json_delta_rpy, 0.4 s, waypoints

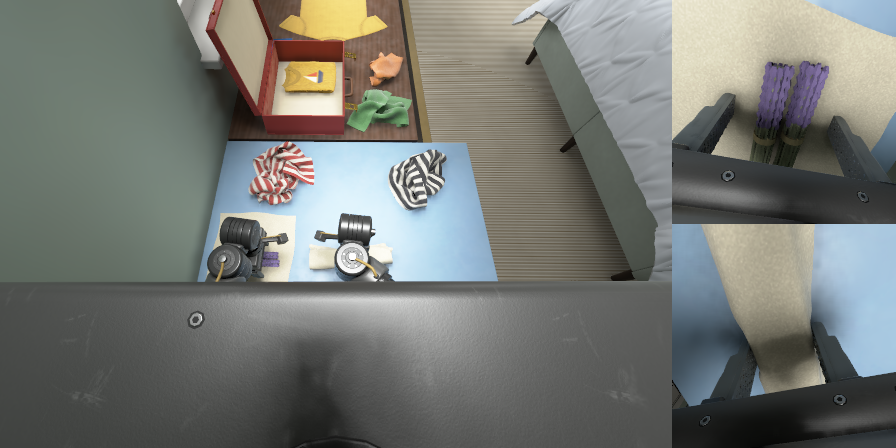R 355 -43 826, 1 0 -100, 100 6 1, 51. L 351 222 813, 0 0 -100, -100 4 0, 90. Base. Head 0 66. Camera 109 0 1617, 41 0 -91, 0 -100 0

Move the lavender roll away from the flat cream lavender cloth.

{"right": {"position": {"x": 2.9, "y": -51.3, "z": 6.5}, "rotation": {"roll": 0.0, "pitch": 0.4, "yaw": 10.7}, "grip": 0.45}, "left": {"position": {"x": 0.0, "y": -4.9, "z": -2.1}, "rotation": {"roll": 0.0, "pitch": -0.3, "yaw": 0.0}}, "base": {"forward": -0.1, "left": 0.0, "turn_left": 0.0}}
